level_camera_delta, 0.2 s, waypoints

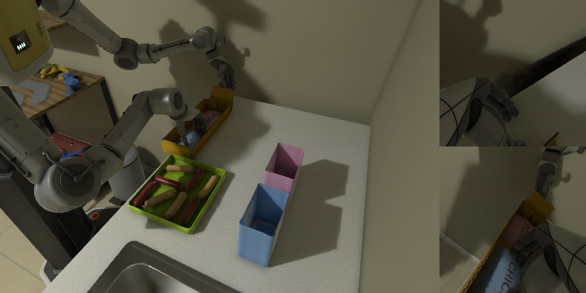R -115 589 768, 5 100 -1, 42 -1 91, 69, tips 12 8 133, 25 97 135, 6 89 135, -12 91 132. L 26 548 1048, 7 71 -70, -59 -53 -60, 40, tips 14 -23 134, 24 -78 136, 6 -79 136, -12 -80 131. Base. Camera 607, -1 64 77, 100 1 0

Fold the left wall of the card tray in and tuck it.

R500521496499500501485t501513500i500493501m500501501r500500500 L495499485500500500501t500500500i500500500m500500500r500500500 B500500500
